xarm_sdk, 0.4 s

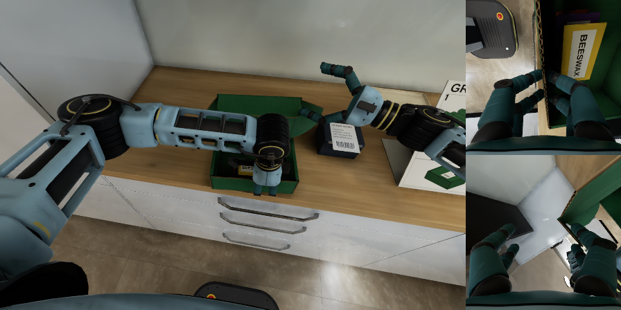R 561 -112 259, 42 91 0, -58 26 -77, 83, tips 19 -50 131, 19 50 132, -19 55 130, -19 -50 131. L 411 -31 53, 10 -7 -99, 99 1 10, 0, tips 19 5 129, 19 -7 128, -19 -3 129, -19 9 129. Base. Head 10 54. Camera 127 11 563, 58 10 -81, 17 -99 0
right.set_servo_cartesian([561.3, -112.2, 259.1, -90.1, 39.4, -24.7])
right.set_gripper_position(635)
right.move_thumb(18.9, -50.1, 131.1)
right.move_index(18.6, 49.5, 131.6)
right.move_middle(-18.6, 54.9, 130.0)
right.move_ring(-18.6, -49.8, 131.2)
left.set_servo_cartesian([410.6, -31.1, 53.1, 174.2, 3.8, 90.0])
left.set_gripper_position(0)
left.move_thumb(18.7, 5.5, 128.9)
left.move_index(18.6, -6.6, 127.7)
left.move_middle(-18.6, -3.2, 129.1)
left.move_ring(-18.6, 9.1, 128.6)
base.move(0.0, 0.0, 0.0)
head.move(9.5, 53.7)

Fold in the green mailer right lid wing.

right.set_servo_cartesian([580.7, -199.2, 251.5, -95.2, 62.0, -27.9])
right.set_gripper_position(560)
right.move_thumb(18.9, -43.1, 131.1)
right.move_index(18.6, 39.8, 131.5)
right.move_middle(-18.6, 39.8, 131.5)
right.move_ring(-18.6, -38.8, 131.2)
left.set_servo_cartesian([410.4, -31.4, 53.7, 174.1, 4.0, 89.7])
left.move_thumb(18.7, -20.3, 111.8)
left.move_index(18.6, 27.3, 99.7)
left.move_middle(-18.6, 32.1, 98.0)
left.move_ring(-18.6, -27.8, 98.6)
head.move(9.4, 53.6)
